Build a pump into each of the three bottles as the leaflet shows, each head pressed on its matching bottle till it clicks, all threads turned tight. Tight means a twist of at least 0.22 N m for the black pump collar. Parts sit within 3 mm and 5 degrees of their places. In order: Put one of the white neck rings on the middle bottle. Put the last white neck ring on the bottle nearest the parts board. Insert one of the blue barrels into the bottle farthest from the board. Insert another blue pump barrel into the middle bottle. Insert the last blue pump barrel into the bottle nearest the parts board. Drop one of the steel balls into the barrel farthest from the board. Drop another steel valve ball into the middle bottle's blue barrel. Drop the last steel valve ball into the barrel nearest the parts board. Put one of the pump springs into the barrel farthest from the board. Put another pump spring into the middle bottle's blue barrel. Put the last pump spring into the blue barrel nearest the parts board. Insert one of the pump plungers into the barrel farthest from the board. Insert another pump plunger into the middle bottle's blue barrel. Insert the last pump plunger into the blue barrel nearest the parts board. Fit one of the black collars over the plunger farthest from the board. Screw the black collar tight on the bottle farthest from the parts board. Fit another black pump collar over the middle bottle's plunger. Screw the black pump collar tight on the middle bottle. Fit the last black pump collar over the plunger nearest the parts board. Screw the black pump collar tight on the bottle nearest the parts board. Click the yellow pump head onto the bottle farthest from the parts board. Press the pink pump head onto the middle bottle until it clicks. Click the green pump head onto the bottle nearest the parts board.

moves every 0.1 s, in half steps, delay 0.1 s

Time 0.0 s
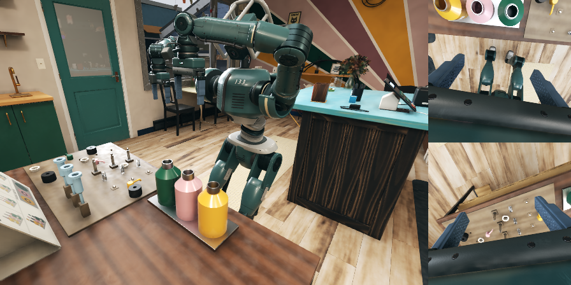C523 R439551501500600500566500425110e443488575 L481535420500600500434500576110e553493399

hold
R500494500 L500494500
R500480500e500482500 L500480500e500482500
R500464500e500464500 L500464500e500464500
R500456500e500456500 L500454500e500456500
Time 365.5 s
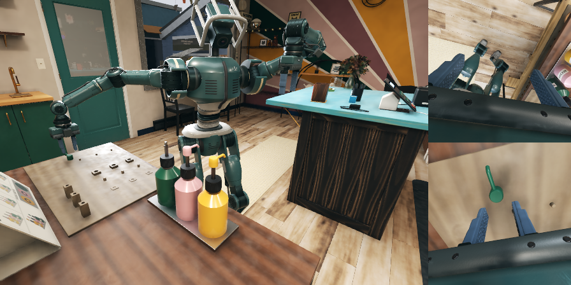C523 R324614486500600500561500579041e381527525 L573532456500600500439500421110e618486515

hold
hold
hold
R496514493
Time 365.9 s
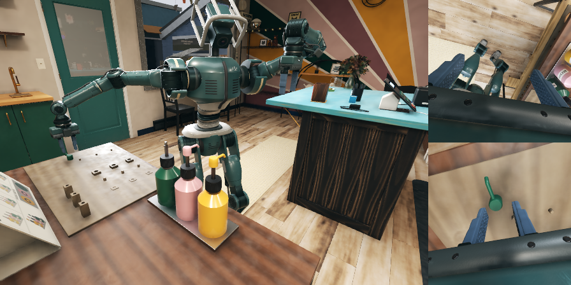C523 R322615488501600500563500578041e380528525 L573532456500600500439500421110e618486515

R494530486
R495536488
R499534498
R499528502
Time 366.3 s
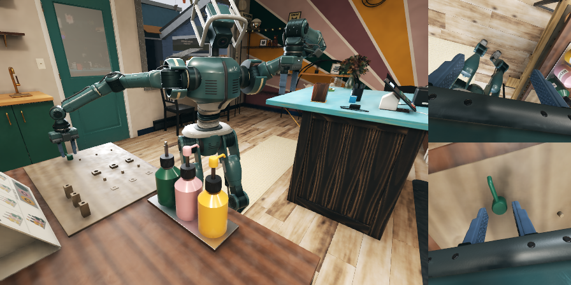C523 R321621486501600500563500578041e380532521 L573532455500600500439500421110e618486515

R499522502
R500514500
R500504500
hold
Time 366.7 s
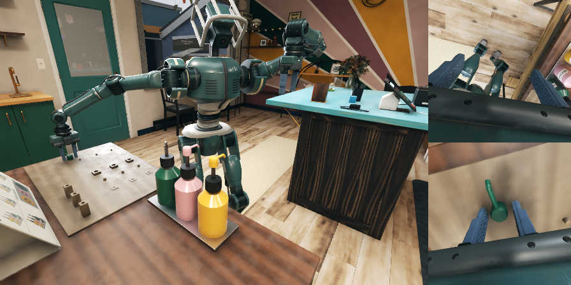C523 R321625486500600500563500578041e380535520 L573532455500600500439500421110e618486515

hold
R500500500500500500460
hold
hold
hold
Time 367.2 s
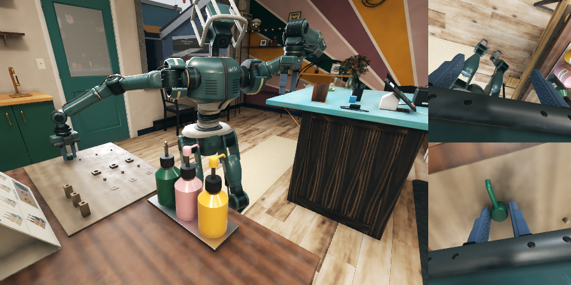C523 R321625486500600500563500578027e380535520 L573532456500600500439500421110e618486515

hold
hold
R500496500
R501480498
R507460492500504500500
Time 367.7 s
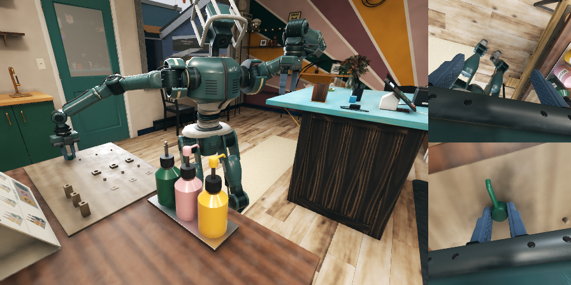C523 R321624486500600500563500578025e380535520 L573532456500600500439500421110e618486515

R527450464500514500500
R548448435498526499500e497442503
R564450417498532499500
R572454413500534500500
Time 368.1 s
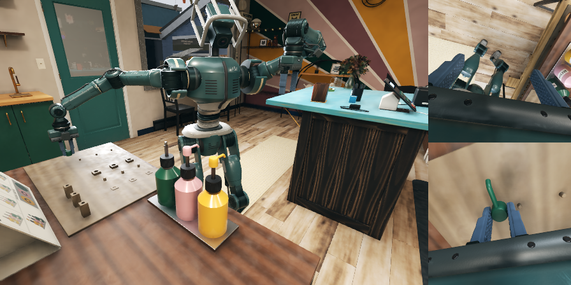C523 R327615478500600500571500571025e380526522 L573532456500600500439500421110e618486515

R577456414500534500500
R581458415499534498500
R584458420499534498500
R586460421499534498500
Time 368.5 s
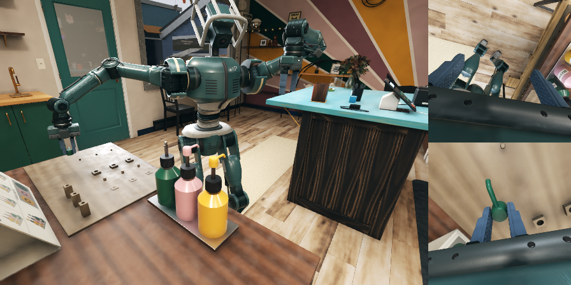C523 R343605460499600500586500551025e379515518 L573532456500600500439500421110e618486515

R588460426498534499500
R592460427499536498500e498482472
R595460432501536498500e496490470
R596462435501534498500
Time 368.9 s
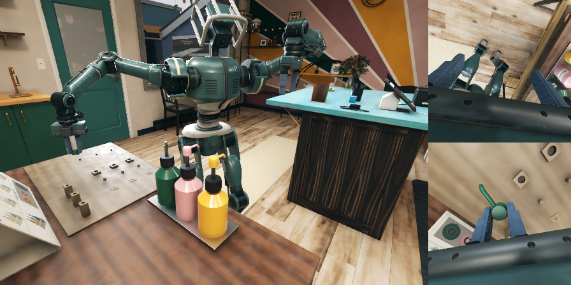C523 R362596445500600500596500527025e379509512 L573532456500600500439500421110e618486515

R599464439501534498500
R601462440499536498500
R602462444498536499500
R604462449501534498500e495516444
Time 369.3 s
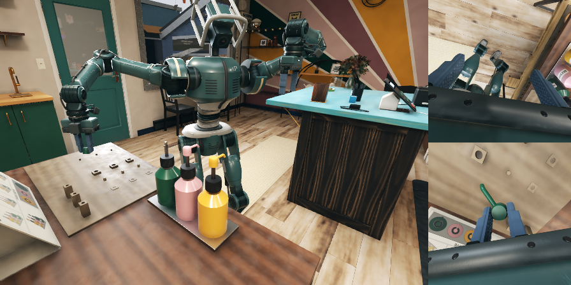C523 R384588431500600500600500502025e378507503 L573532456500600500439500421110e618486515

R608462452501534498500e497522439
R607462454499536498500e501524434
R607464461501536498500e506528424
R611462462501534498500e510534415
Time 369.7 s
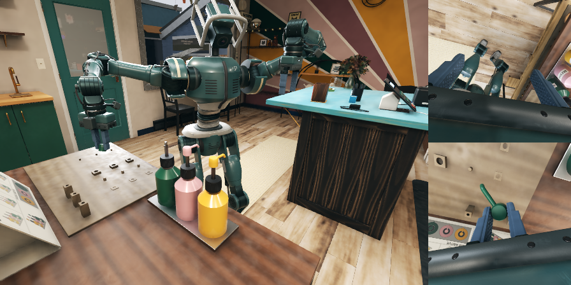C523 R406579421500600500597500476025e377511490 L573532456500600500439500421110e618486515

R612462466501534498500e516542411
R613462471501536498500
R612462473500536500500
R613462477500534500500
